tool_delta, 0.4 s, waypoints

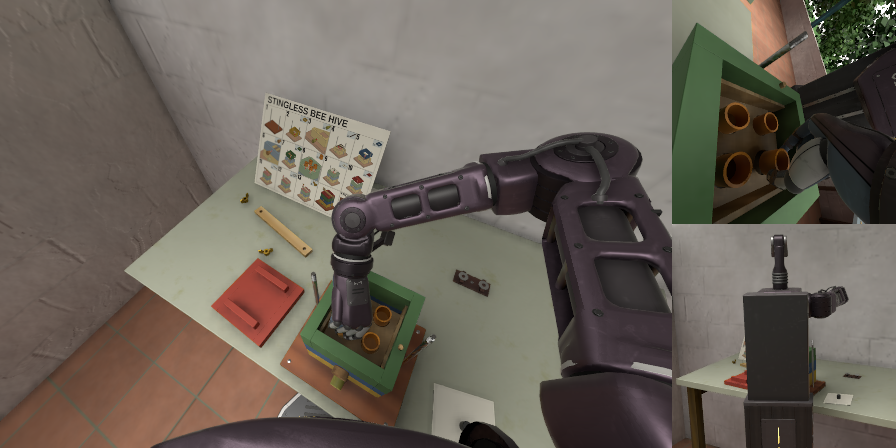R 15 469 135, -30 95 -9, 27 -1 -96, 14, tips 13 21 104, 12 58 105, 6 37 54, -9 35 49, -18 34 44. Base. Camera 646, 0 80 60, 100 0 0

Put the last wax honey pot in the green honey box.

R501499502500500500486t501508498i501492498m500500501r500500500l501499500 B500500500
